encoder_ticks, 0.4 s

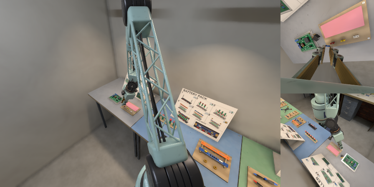R joints 36 46 123 116 20 -31, 692 -357 82, 44 5 -89, -79 50 -36, 18. Torso joints 191. Base. Camera 36 144 833, 51 -60 -62, -76 -65 0
2459,2572,3445,3369,2273,1695,18,191,0,0,2048

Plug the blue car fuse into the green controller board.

2334,2579,3340,3379,2021,1615,0,191,0,0,2048
